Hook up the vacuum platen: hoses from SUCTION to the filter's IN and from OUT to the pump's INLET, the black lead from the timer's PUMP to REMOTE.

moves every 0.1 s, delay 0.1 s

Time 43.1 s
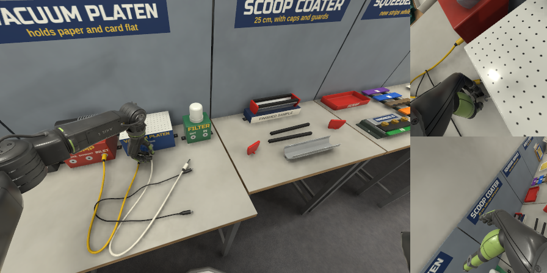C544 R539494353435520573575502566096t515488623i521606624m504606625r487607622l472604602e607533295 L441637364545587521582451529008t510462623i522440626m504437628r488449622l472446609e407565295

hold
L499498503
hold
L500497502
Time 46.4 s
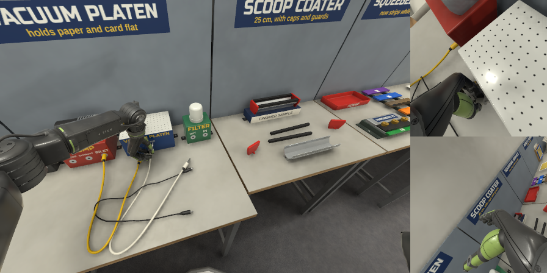C544 R538494353435520573575502566096t515488623i521606624m504606625r487607622l472604602e607533295 L440637366545587520585451520007t505463623i521444626m504437628r488450622l472448609e407565295

L499498502501502500500
L499499502502502501500
L499499503502502501500
L499498503
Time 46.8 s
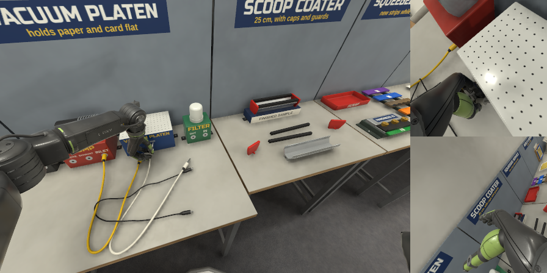C544 R538494353435520573575502566096t515488623i521606624m504606625r487607622l472604602e607533295 L440637366545587520586452518007t505463623i522445626m503438628r488450622l472448609e407565295

L500498503501501500500
L500498503
L499498503
hold
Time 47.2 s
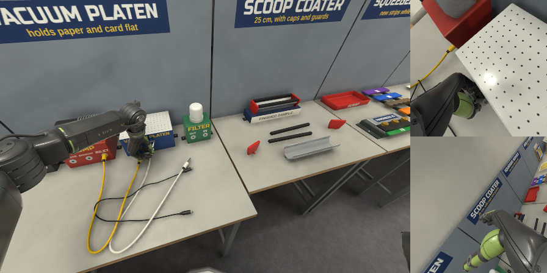C544 R539494353435520573575502566096t515488623i521606624m504606625r487607622l472604602e607533295 L440637367545587520586452515006t503463623i522446625m503437628r488450622l472448609e407565295

L499498502
L499498503
L499498503500500501500
L499498503
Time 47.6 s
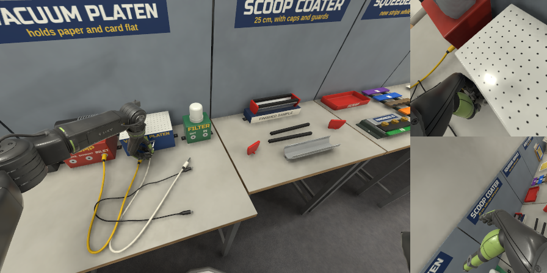C544 R539494353435520573575502566096t515488623i521606624m504606625r487607622l472604602e607533295 L440637367545587519586452515006t503463623i522447625m503437628r488450622l472448609e408565295

hold
hold
L500497503
L500499499500500500500
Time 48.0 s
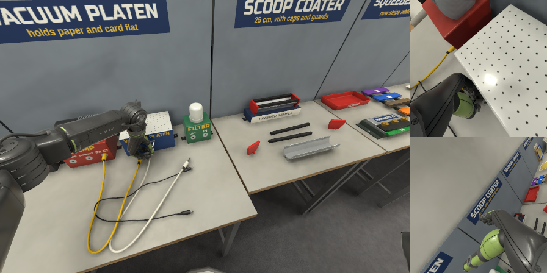C544 R539494353435520573575502566096t515488623i521606624m504606625r487607622l472604602e607533295 L440637367544588519587453515006t502463622i522447625m503437628r488450622l472448609e408565296

Lt515470488m502517493r500501500l500501500
L498500499
hold
hold
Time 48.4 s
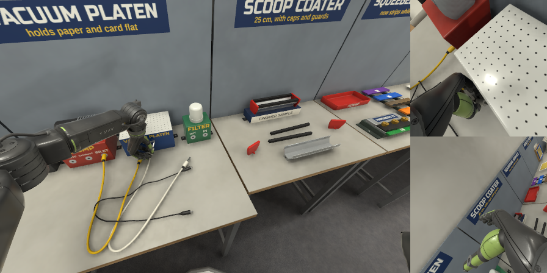C544 R538494353435520573575502566096t515488623i521606624m504606625r487607622l472604602e607533295 L440637367544588518587453515005t503463623i522447625m505437628r488451622l472449609e408565295

L499498500498500499500
L499497500496499498500
L499497501495499498500
L500497501495500499500
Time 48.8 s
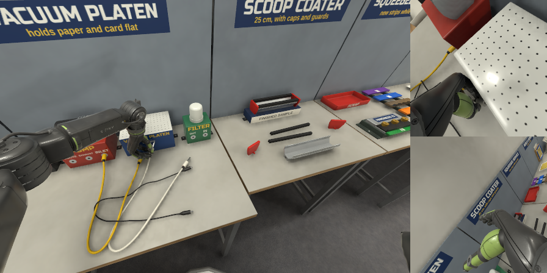C544 R539494353435520573575502566096t515488623i521606624m504606625r487607622l472604602e607533295 L440637367546588515586452518005t503462623i522447625m505437628r488451622l472449609e409565296

L500497500497500499500
hold
hold
hold
hold
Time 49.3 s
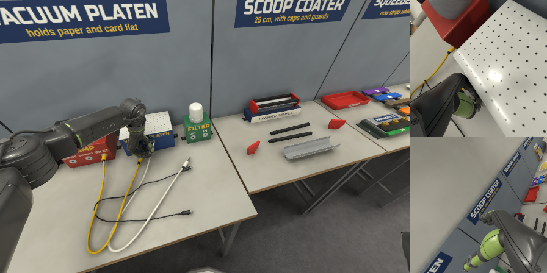C544 R539494353435520573575502566096t515488623i521606624m504606625r487607622l472604602e607533295 L440636367546588512586452520005t503462622i522447625m505437628r488451622l472449609e412565297

L498499503t517459478i497521489m500521490
L498498505t518454473i497524487m500523489
L499497506t519454472
L499498506i497524486r500501500
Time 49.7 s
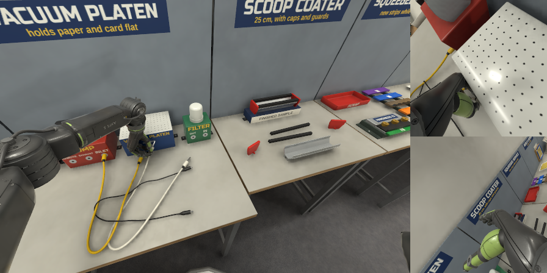C544 R539494353435520573575502566096t515488623i521606624m504606625r487607622l472604602e607533295 L440636369546588512586452520000t504448618i520455622m509442627r488451622l472449609e413565298

L499498506t514476482i500506496
L498498507t514481486i500503498
L498497509i500502499
L497497510t513482487r500497500l501498500
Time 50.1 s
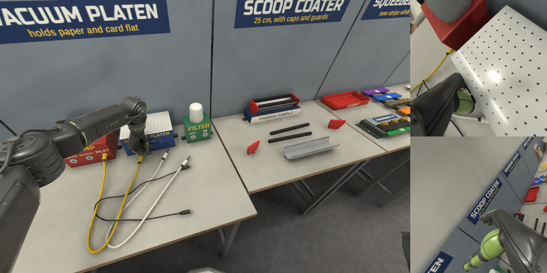C544 R539493353435519573575502566096t515488623i521606624m504606625r487607622l472604602e607533296 L439636371546588514585452521000t507438613i519466616m511440627r488452622l472449609e415565299

L496497512
L496497513r500498500
L495497513t512488493i500501500m494518492l500499500
Lt511495498i500497502m494515493
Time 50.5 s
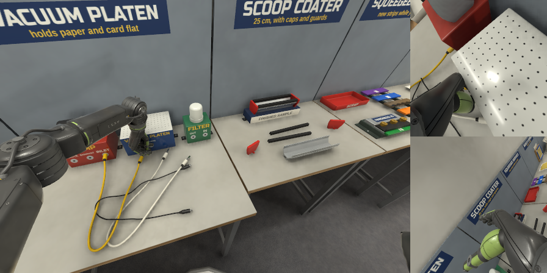C544 R538493353434519573575502566096t515488623i521606624m504606625r487607622l472604602e607533297 L439636374545587518584451523000t507436612i520465616m511440627r488449622l473447609e415566301

Lt510502502i501494504m494513495
Lt510507505i501491505m497513495
L496497510t509510506i501491505m499512495
L497496505t507514506i501488504m500507496r500496500l499496500
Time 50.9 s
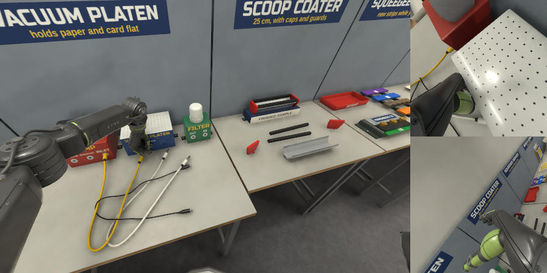C544 R538493354434519573575502566096t515488623i521606624m504606625r487607622l472604602e607533298 L439636374545587519584451523000t507440614i520461620m505439629r488449622l473447609e415566301

L498496499t505523507i502481505m499496499r500491500l500494500
L500496493t505528507i501481503m499490500r500486500l500485500
L501495489495507501500t504525506i502478504m499490500r500490500
L504493487496508503500i500483501m500495498r500491500l500490500
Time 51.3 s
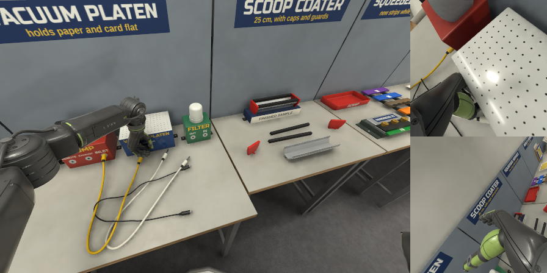C544 R538494353435520573575502566096t515488623i521606624m504606625r487607622l472604602e607533295 L440635370546587516585451521012t513465622i521442625m504435628r488439622l472437610e413565297

L506490485498509507500i500492501m500500498
L510489487500510510500t501501501i499500500m500501498r500497500
L512489491500512512500
L515491495500513513500
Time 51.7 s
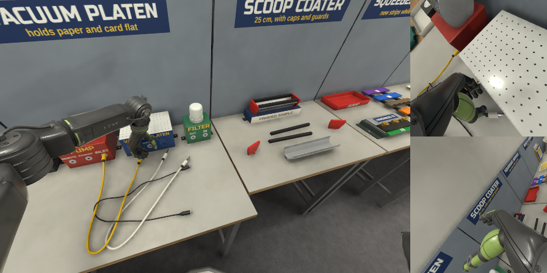C544 R539494352435520573575502566096t515488623i521606624m504606625r487607622l472604602e608533295 L443632365537592510592462510027t514474624i521431626m504433625r488432622l472431609e411562297

L516493497500513513500
L516495498499513513500
L514497499499513512500
L513499500499513512500
